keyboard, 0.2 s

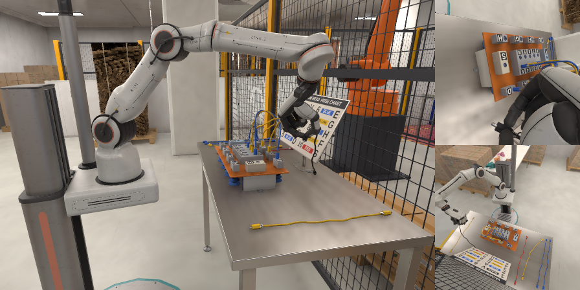R 300 224 852, 51 86 10, -58 26 77, 0, tips 24 51 155, 26 79 157, 9 62 96, -14 59 85, -31 57 78. Base. Camera 1368, 0 28 96, 100 1 0

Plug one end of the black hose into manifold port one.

> d17 r37 w5 i2 e3 l5 thumb 1 1 0 index 1 -1 0 little 0 1 -1
